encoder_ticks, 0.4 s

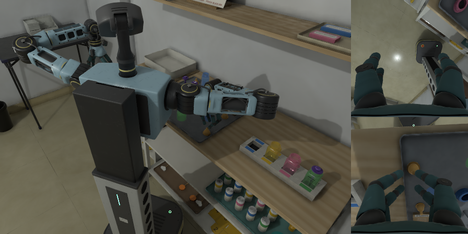R joints 93 82 -112 135 76 -77 -4, 328 -281 83, -1 -1 -100, 52 85 -1, 22, tips 19 -19 131, 19 19 131, -19 19 131, -19 -19 131. L joints 21 107 -2 129 -65 94 -54, 330 342 289, 0 0 -100, 0 -100 0, 112, tips 19 66 131, 19 -66 131, -19 -66 131, -19 66 131. Torso joints 722. Base. Camera -639 -441 893, 73 27 -62, 34 -94 0
3107,2978,771,3584,2916,1174,2006,22,19,-19,131,19,19,131,-19,19,131,-19,-19,131,2286,3269,2020,3511,1304,3121,1433,112,19,66,131,19,-66,131,-19,-66,131,-19,66,131,722,0,0,2048

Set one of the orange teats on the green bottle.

3092,2942,766,3575,2905,1195,2027,22,19,-19,131,19,19,131,-19,19,131,-19,-19,131,2287,3268,2019,3511,1304,3122,1433,112,19,66,131,19,-66,131,-19,-66,131,-19,66,131,722,0,0,2048
